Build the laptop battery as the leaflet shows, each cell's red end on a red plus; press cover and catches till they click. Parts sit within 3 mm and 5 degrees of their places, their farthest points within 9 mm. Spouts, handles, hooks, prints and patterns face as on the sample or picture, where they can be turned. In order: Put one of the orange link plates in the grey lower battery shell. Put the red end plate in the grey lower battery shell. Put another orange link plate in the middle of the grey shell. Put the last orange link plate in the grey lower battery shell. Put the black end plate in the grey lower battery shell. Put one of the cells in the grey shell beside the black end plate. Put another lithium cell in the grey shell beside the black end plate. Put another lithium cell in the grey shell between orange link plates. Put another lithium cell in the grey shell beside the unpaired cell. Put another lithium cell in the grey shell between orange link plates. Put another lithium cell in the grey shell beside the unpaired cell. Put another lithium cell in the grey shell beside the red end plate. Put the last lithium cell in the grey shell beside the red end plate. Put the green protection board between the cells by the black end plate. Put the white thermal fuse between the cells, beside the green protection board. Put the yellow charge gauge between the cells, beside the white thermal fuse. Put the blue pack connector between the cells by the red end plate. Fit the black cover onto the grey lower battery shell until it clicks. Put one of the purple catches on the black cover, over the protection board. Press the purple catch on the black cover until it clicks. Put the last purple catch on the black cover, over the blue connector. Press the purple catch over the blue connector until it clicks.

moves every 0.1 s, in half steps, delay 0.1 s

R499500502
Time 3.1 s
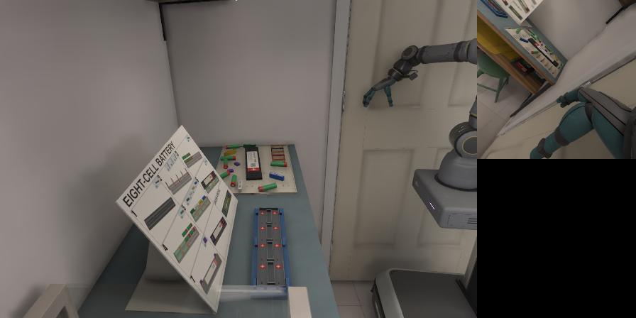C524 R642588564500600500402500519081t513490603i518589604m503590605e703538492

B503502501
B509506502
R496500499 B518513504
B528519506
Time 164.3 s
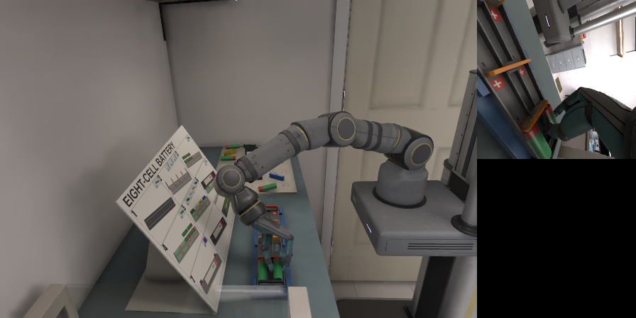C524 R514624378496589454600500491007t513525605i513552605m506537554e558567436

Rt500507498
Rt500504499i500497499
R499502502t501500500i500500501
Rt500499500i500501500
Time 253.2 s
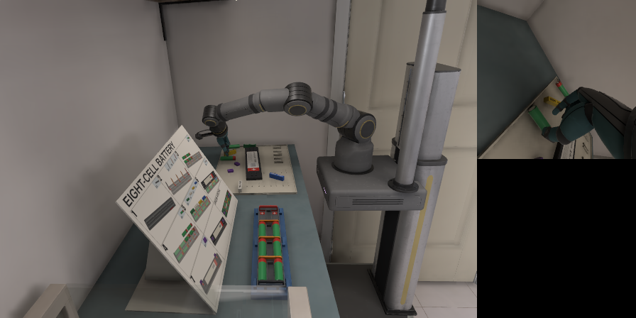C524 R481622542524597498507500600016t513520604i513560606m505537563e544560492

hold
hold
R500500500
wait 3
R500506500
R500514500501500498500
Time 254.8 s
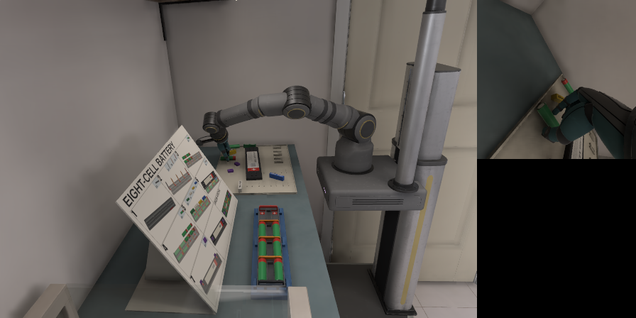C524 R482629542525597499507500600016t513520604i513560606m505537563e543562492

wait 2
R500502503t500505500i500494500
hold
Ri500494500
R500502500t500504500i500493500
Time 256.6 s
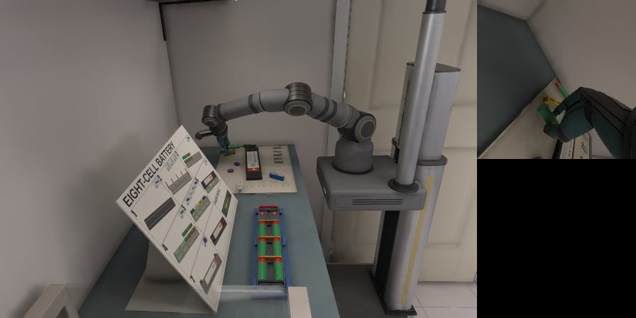C524 R482621542525597499507500600007t513525604i513551605m505537557e544559492

hold
hold
hold
R504490488500498500500
R508480473500494500500e517486475
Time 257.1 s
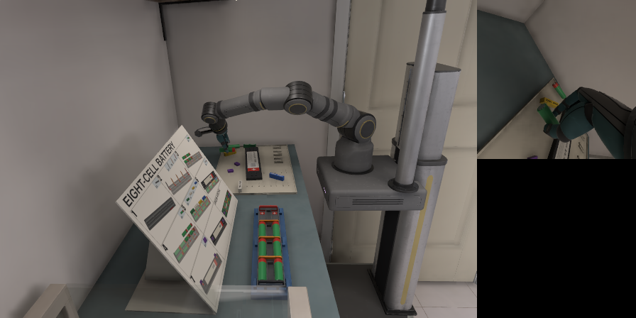C524 R482619542525597499507500600007t513525604i513551605m505537556e544559492

R512470451500484500500
R516468436500472500500
R517470428500462500500
R520476425498456499500
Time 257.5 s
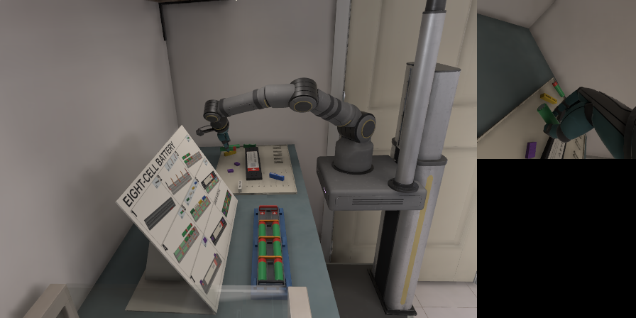C524 R483616536524597501499500600007t513525604i513551605m505537556e548555487

R521482423498454499500
R521488423500454497500
R519492422501454498500
R519494422501454498500
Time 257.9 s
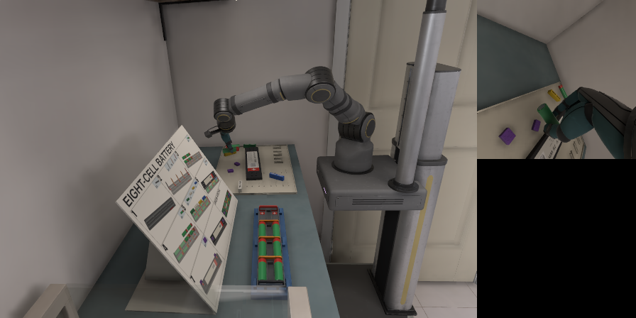C524 R486612523524597506474500597007t513525604i513551605m505537556e559546481

R519496422500454500500
R520498420498452499500
R520500420498452499500t501506499m500500499
R521500423498452499500
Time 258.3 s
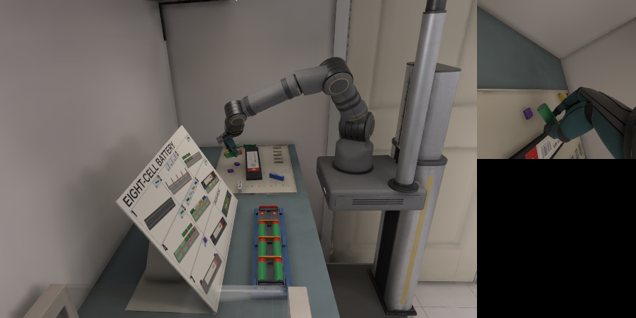C524 R489612510521597513449499586007t513525604i513551605m505537556e569540478

R521500423500454500500
R521498423500454500500
R519498422500454500500
R519500422498452499500
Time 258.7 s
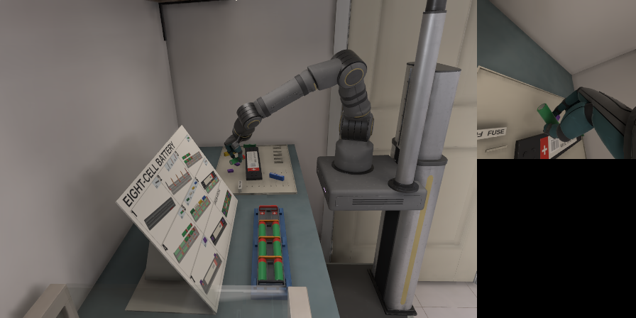C524 R493612497517597519428500569007t513525604i513551605m505537555e578536479

R521500423498452499500
R521500423501454498500
R521498423501454498500
R519498422500454500500
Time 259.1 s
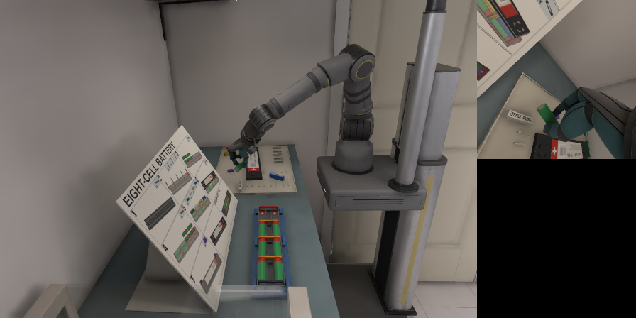C524 R496612484512597523412500547007t513525604i513551605m505537555e584533481

R522500421500452500500
R522500419500454500500
R524500408500464500500
R527500395498474499500
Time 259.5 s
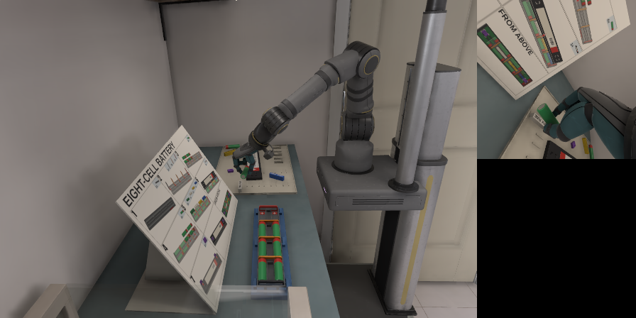C524 R499612471506596526403500522007t513525604i513551605m505537555e588531483

R529498382
R530500375498492499500
R530502377
R529504389t502508498i501493498m500500499
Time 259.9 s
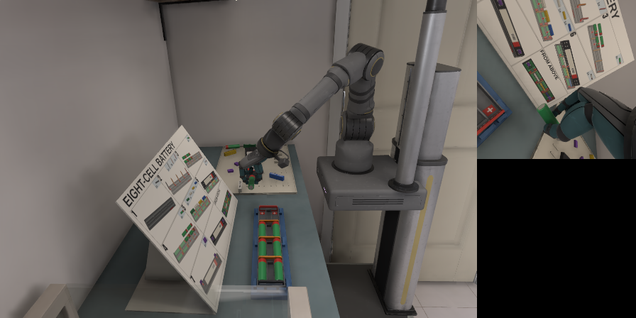C524 R504612452503596526401500511007t513525604i513551605m505537555e589533478

R524508405t502509497i501492497
R519514422t502511497i501490497m500500498
R513522447t501512496i501489496
R509526469t500510497i501490497
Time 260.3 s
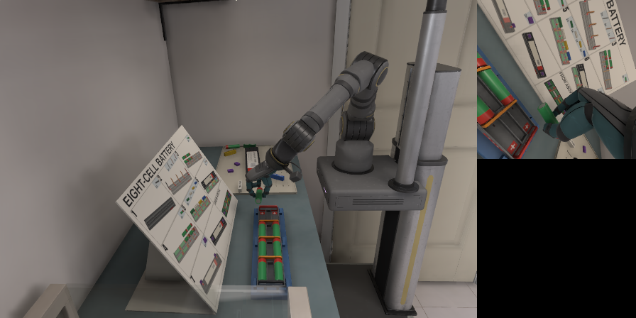C524 R508613435503596526401500510006t514526604i513551605m505537554e589538470

R502528487t500505499i501494499
R500526497e503516482
R499522502i501494498m500500501e504512485
R499516502e503510490
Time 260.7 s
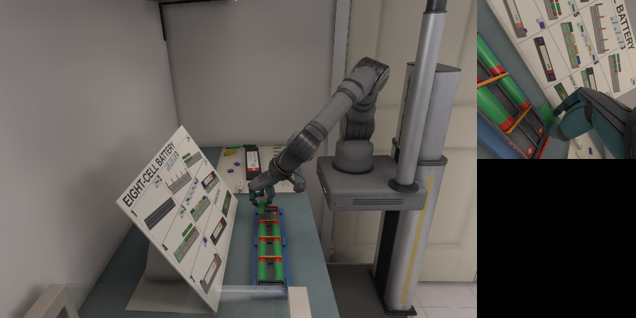C524 R509618431503597526401501510006t514525604i513552606m505537553e589541467

R499510502e502506494
R499506502e500504497
Re500502497
hold
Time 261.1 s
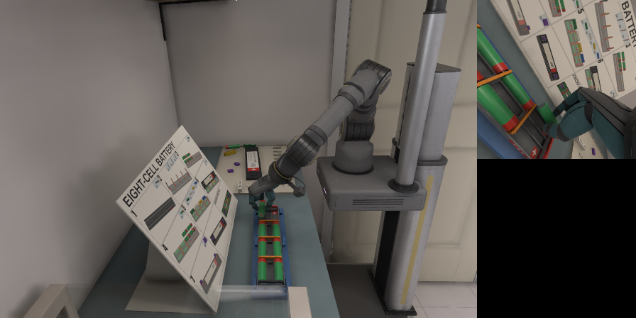C524 R509620431503597526401500510007t514525604i513551605m505537554e589542465

hold
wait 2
R502500501502494501500
R503502502504488501500
R503506502
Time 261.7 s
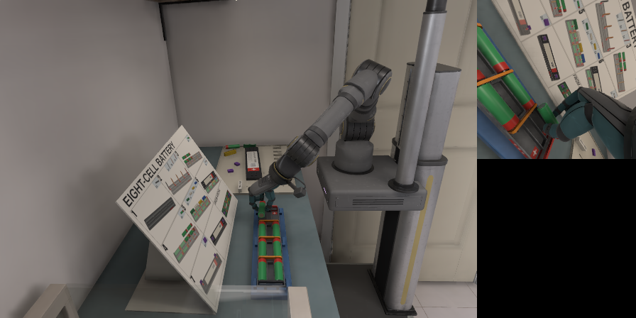C524 R509620431502596526400500509007t514525604i513551605m505537554e589542465

R500510503
R499514502
R499516502
R499516502t500507498m500500501
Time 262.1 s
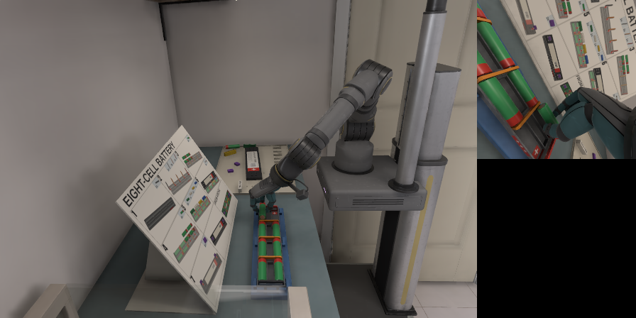C524 R509622431501596528400500505007t514525604i513551605m505537554e590542465

R499514502
R499510502
hold
hold
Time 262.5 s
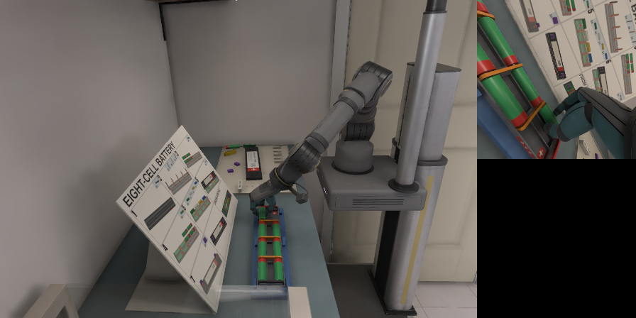C524 R509624431501596528400500505006t514526604i513552605m505537555e589543464

hold
R500500503t500504499i501495499
R500502503t500501500i500498500
Rt500499500i500501500
Rt500499500i500501500
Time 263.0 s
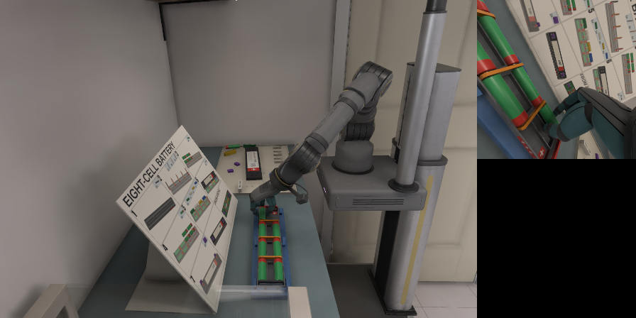C524 R509625431501596528400500505007t514525604i513553606m505537555e589543464

Rt500498500i500502500
Rt500497500i500503500
R499500502t500495500i500506500m500500501
Rt500497500i500507500m500499504
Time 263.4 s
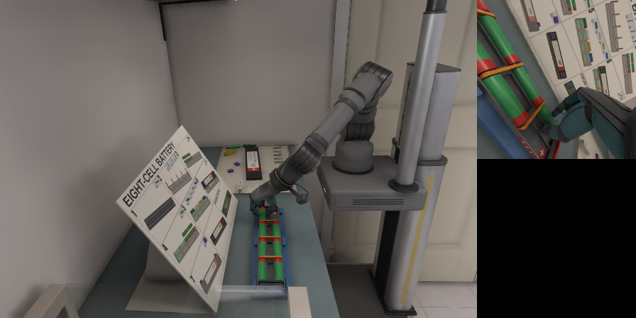C524 R510625431501596528400500505011t513523604i513555606m505537555e589543464

hold
Ri500501500m500500505
Rm500500504
hold
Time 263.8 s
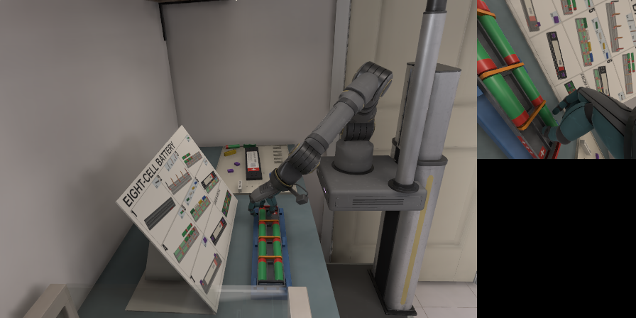C524 R509625431501596528400500505015t513520604i513560606m505536560e589543464

R499490502
R499474502
R498454513
R494440531500502500500
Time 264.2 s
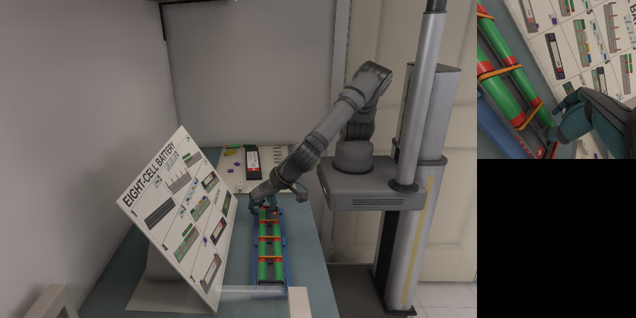C524 R509623431501596528400500505015t513520604i513559606m505536562e589543464

R490440560499508502500
R484450594500518503500
R481468618499528504500
R477482633501536506500
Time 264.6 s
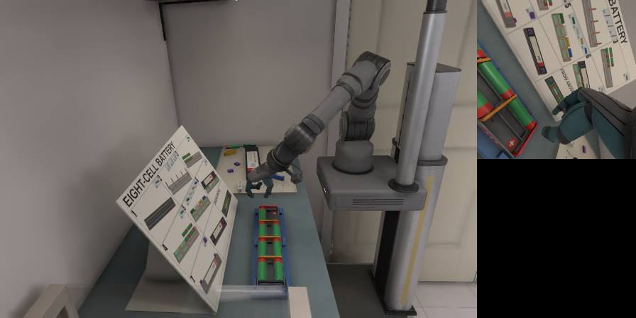C524 R508614441502596528401499511015t513520604i513559606m505536562e590537471

R476492637501540506500
R476496640501544506500
R476498640502544507500
R478500641502544507500
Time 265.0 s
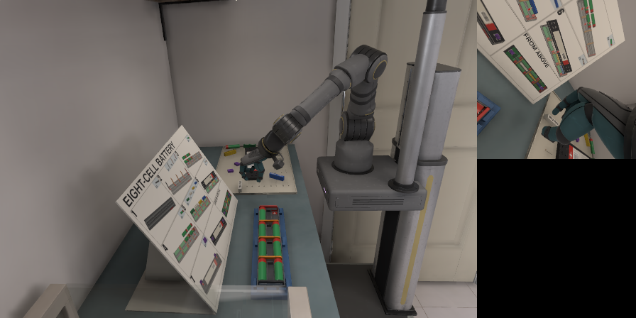C524 R504612463505596527406496533015t513520604i513559606m505536562e590533477

R476500640504544505500
R476500640504544505500
R476498640504544505500
R476500640502544507500
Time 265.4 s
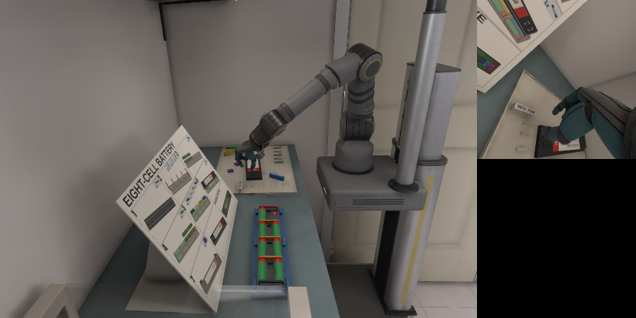C524 R500612486508596526417492555015t513520604i513559606m505536562e588533480

R478500641504544505500
R478500641504544505500
R476498640505544506500
R476498640505544506500
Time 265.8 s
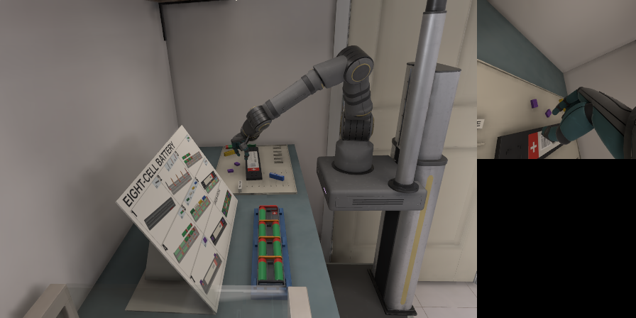C524 R497612509512596525434489574015t513520604i513559606m505536562e582534480

R476500640506544505500
R476500640505542504500
R476500640505542504500
R476500640506542505500
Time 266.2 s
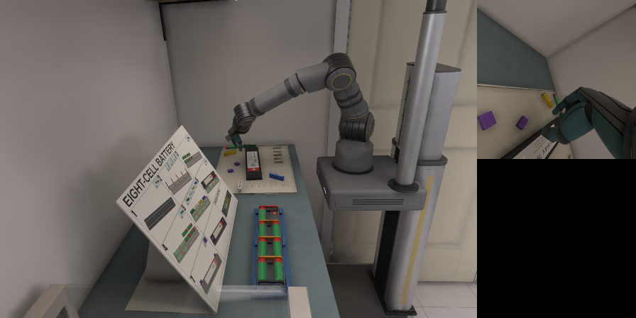C524 R493612532516596525455485588015t513520604i513559606m505536562e571538480

R476500640508542503500
R476500640508542503500
R479504634506538502500
R481508624503532502500
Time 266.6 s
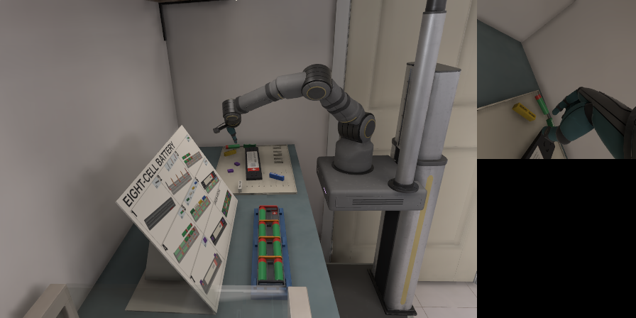C524 R489612555520595524478481596015t513520604i513559606m505536562e557546486

R485516606503522502500
R486524588502514501500
R490532563
R493536535
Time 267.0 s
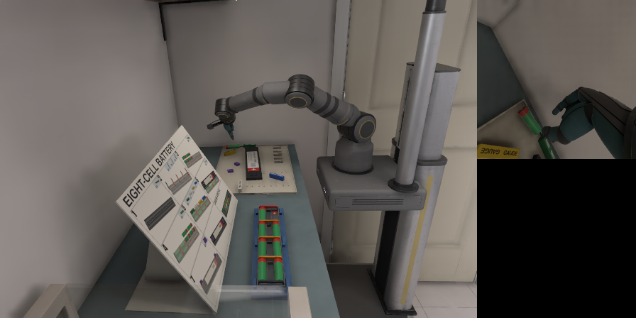C524 R486615572523595522491479597015t513520604i513559606m505536562e546554495

R498534516
R499526504
R500518503
R502512501
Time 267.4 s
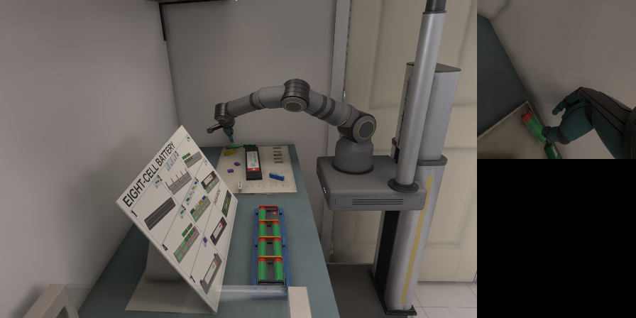C524 R486620575523595522491479597015t513520604i513559606m505536562e543558498

R502508501
hold
R500502500
hold
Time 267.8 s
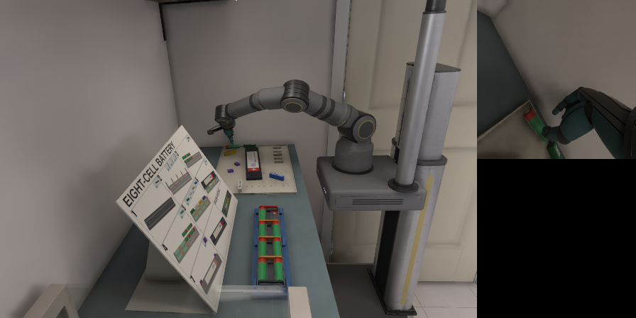C524 R486622575523595522491479597015t513520604i513559606m505536562e543559498

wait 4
R498506499
R498514499
R498524499
R499528502
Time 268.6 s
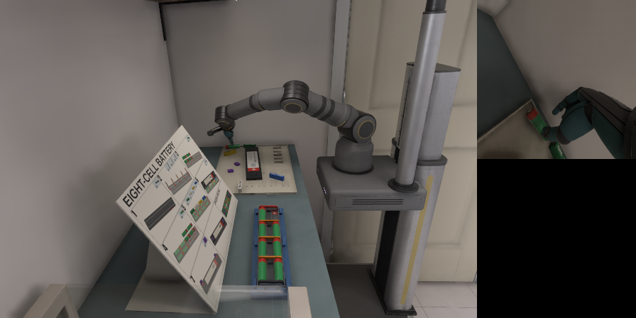C524 R486623575523595522491479597015t513520604i513559606m505536562e543559498

R499528502
R500524500
R500520500
R500514500
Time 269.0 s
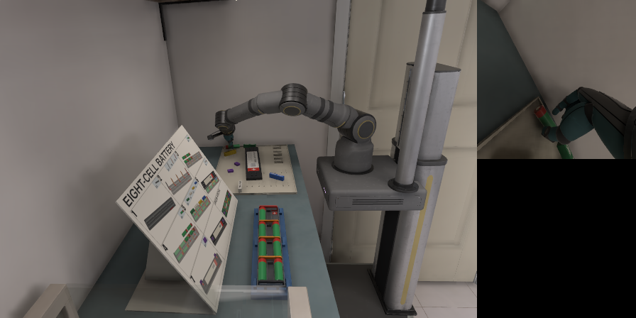C524 R486628575523595522491479597015t513520604i513559606m505536562e542561498

R499508502502498501500
Rt500499500
hold
R502504501500500500500
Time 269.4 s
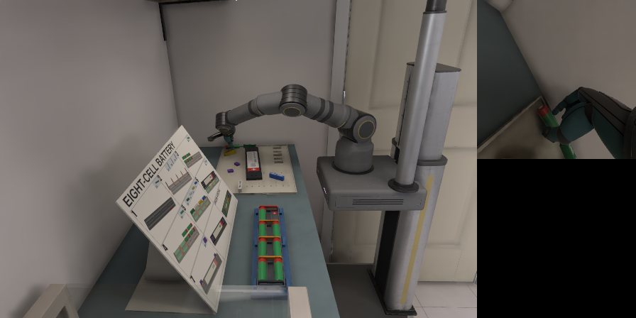C524 R485628575522595523490479597015t512520604i513559606m505536562e541562497

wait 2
Rt501503501i500494500
R500506503
Rt500503501i500494500
Rt500505500i500494500
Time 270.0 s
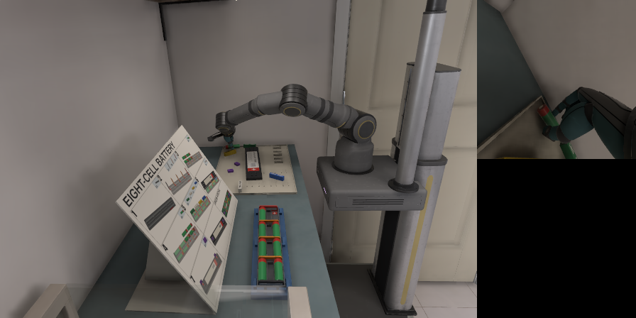C524 R485628574522595523490479597011t512522605i513555606m505536562e541562497

Rt500506500i500494500
Rt501507499i500499499
Rt501508499i500500499
Rt502504499i501496499
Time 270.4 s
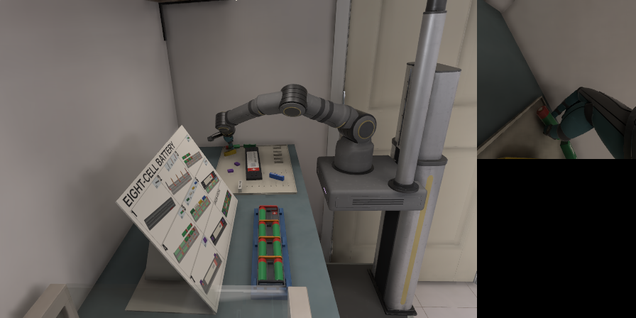C524 R485628574522595522490479597008t511524605i513552606m505536562e541562498

R502498504t502508498i502490498
R502486504t502512497i502484496m500500497
R502470504t502515495i502483494
R502456501t502513496i502486495
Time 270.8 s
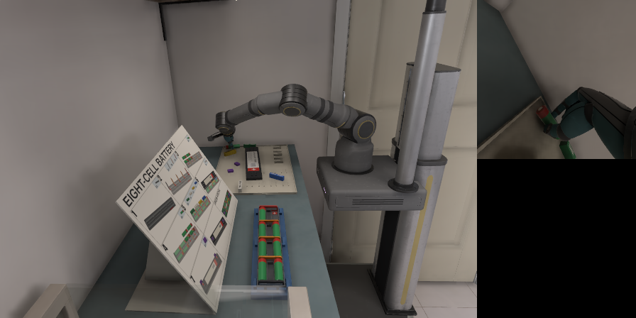C524 R485628575522595523490479597006t512525605i513550606m505536561e541562498

R502452501t501510497i501491497m500500497
R500456500t501508498i501493498
R500470500m500500497
Rm500500497
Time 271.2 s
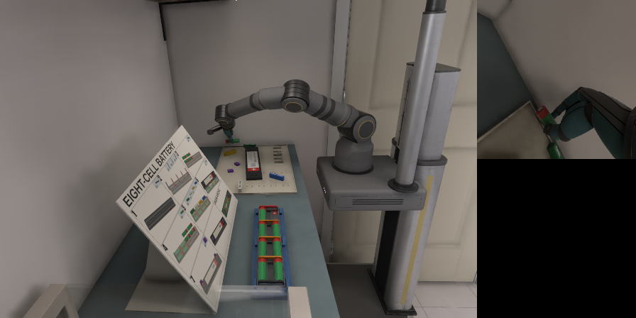C524 R485620575522595523490479597006t512525605i513550606m506537557e543558498

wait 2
R500498503
hold
R501496496
R502492487
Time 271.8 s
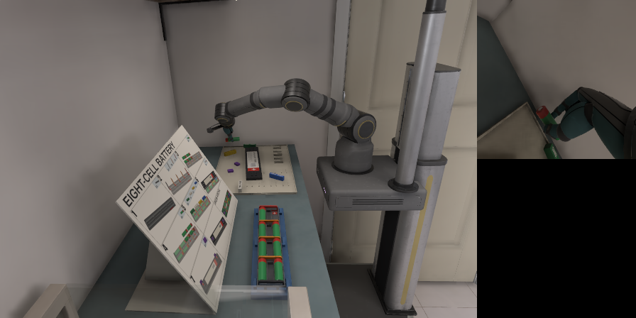C524 R485619575522595523490479597006t512525605i513550606m506537555e544558498

R506488472
R510486457
R512486444500496500500
R511486436498488499500
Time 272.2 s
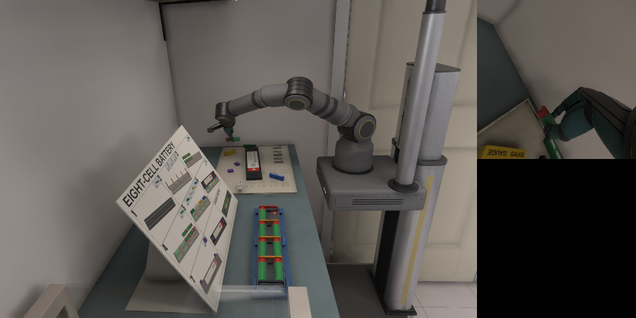C524 R486617570522595523490479597006t512525605i513550606m506537555e545556495

R513488430498478499500
R516490426498466499500
R517492418497456500500
R520494410497452498500t500509498i501491497m500501500
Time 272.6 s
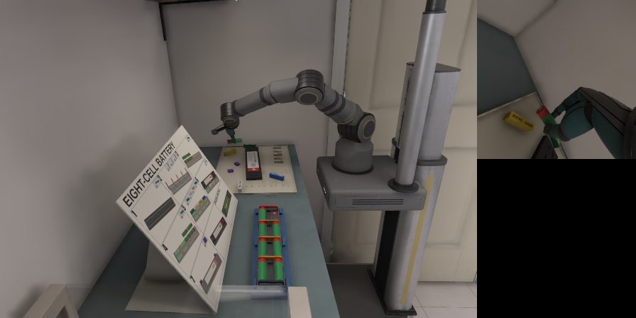C524 R488616558519595525477479595006t512525605i513550606m506537555e552550488

R521496403497450498500t501510497i502490496m500501499
R522496399497450498500t501512497i502488496
R524496393497450498500t501513496i502488496m500500498e586458472
R525496388497450498500t501515496i502487496m500500499
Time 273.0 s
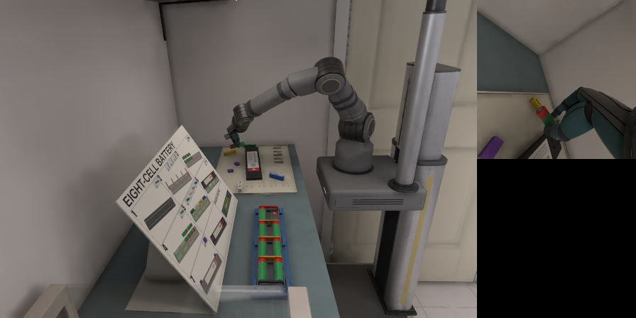C524 R492615542512595528451481585006t512525605i513550606m506538554e565541482

R525496384497450498500t501516495i502485494
R525496381497450498500t501514496i502487495
R526496379498450499500t501509498i501491497m500500499
R526496377500450497500t501508498i501493498m499500500
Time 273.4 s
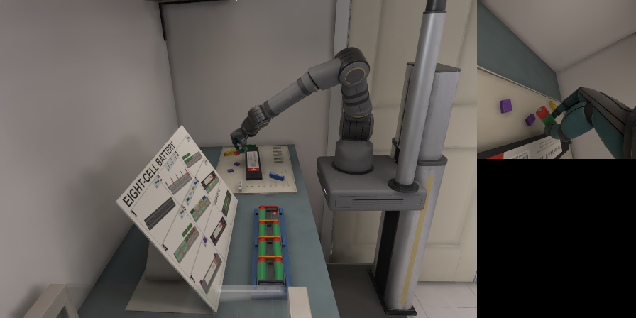C524 R496614523504595530428482568006t511525605i513549606m506537553e579535479

R526496377500450497500m500500501
R526494377498448496500
R525494378498448496500
R526494379497450498500
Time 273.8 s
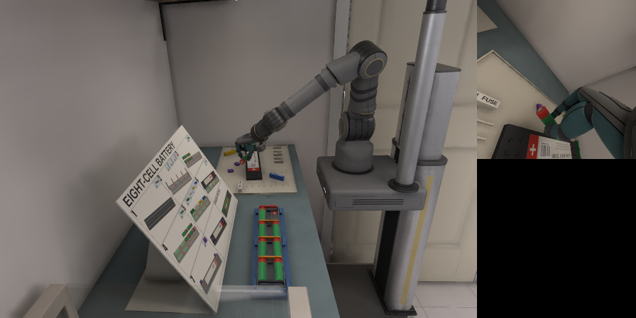C524 R500613502497595530412483544006t511525605i513550606m506537554e591531481

R525496381500450497500
R525496384500450497500m500500501
R523496387500450497500
R521494393498448496500
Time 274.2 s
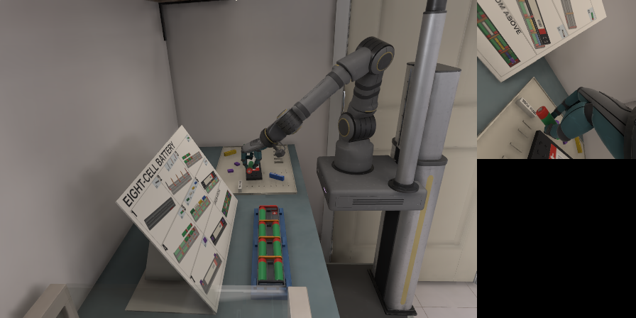C524 R504612482490596528403485517006t511525605i513550606m506537554e598529485

R521494400498450496500t502509498i502491497
R518494406500448497500t502508498
R519496412500450497500i501492497
R519496419500450497500
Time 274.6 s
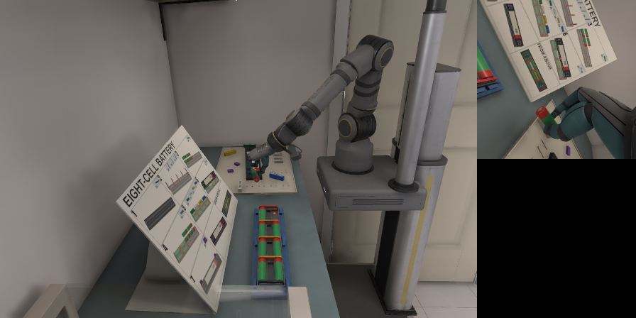C524 R507612465484596524402487488006t512525605i514550606m506537555e599527489

R516496429500450497500
R516496439498448499500
R513498450498448499500
R513498460500448497500
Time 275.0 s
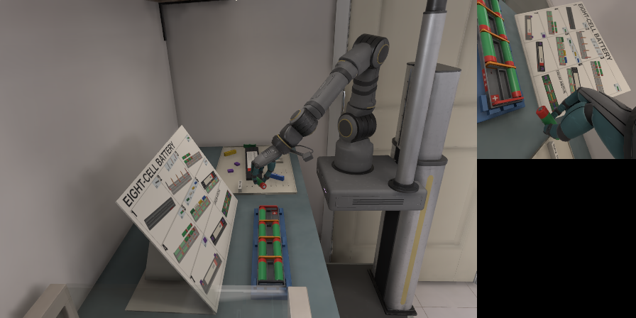C524 R510611453479596518409488460007t512524605i513550605m506538555e598526493

R510500470501450498500
R509500479502450497500
R506498485501454498500
R504496491500460497500t500509498i501492498
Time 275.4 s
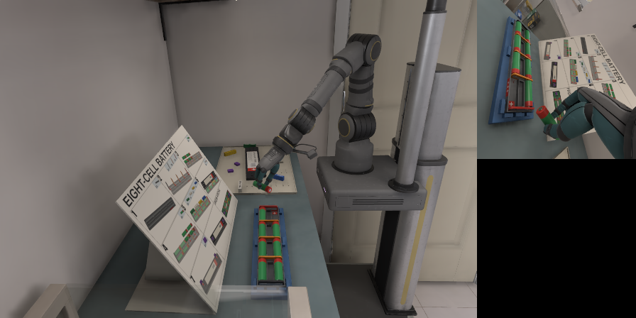C524 R512612447476596513424490436007t512524605i513550605m506538555e594525499

R502496494500466500500
R501498496500470500500t500508498
R501498496500470500500t501508498
R501498496501468498500
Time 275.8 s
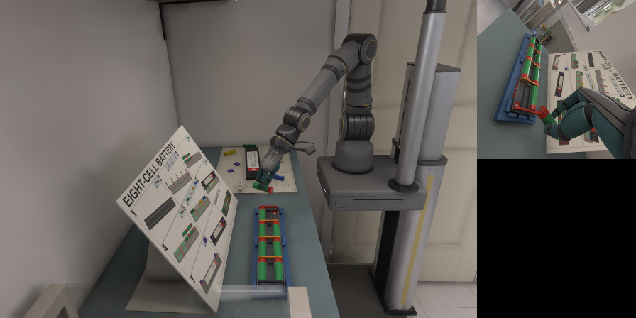C524 R512611446475596509437491423006t511525605i513550606m506538555e592525502

R501496496500466500500
R502496494500462500500
R502496491500456500500
R502496491500452500500
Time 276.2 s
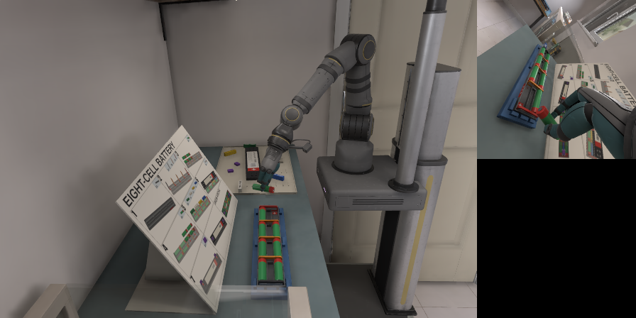C524 R513611445474596505453492412006t511525605i513550606m506538555e591525502

R500498493500450500500
R501498496500448500500
R502500497503448500500
R502498497503448500500
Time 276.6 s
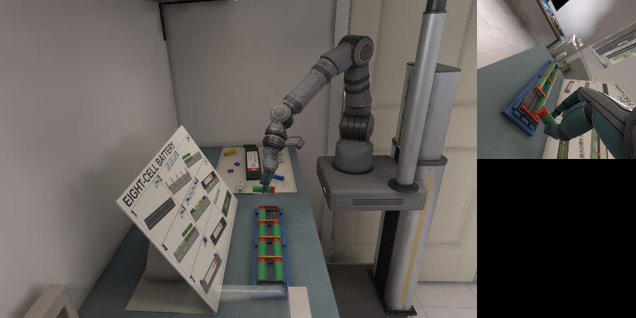C524 R513611443474596497480492402006t511525605i513550606m506538555e589526499

R502498497503450500500
R501500498502450501500
R501500496502450501500
R501500496502448501500
